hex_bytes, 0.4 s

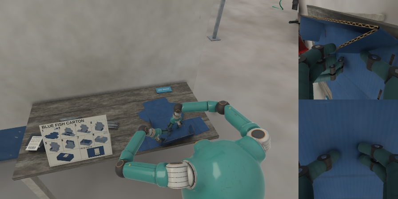R 220 1218 953, -1 100 1, -93 0 -36, 32, tips 0 -24 144, 12 24 145, -12 26 146. L 143 1174 842, 71 65 26, -62 76 -21, 39, tips 0 29 146, 12 -28 146, -12 -27 146. Base. Camera 1236, 1 69 73, 100 -2 0

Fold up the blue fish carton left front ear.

800800800800800800B348008008008008008008008008007A57D37A6800800800AEB8008137FE800800800800800800800800800
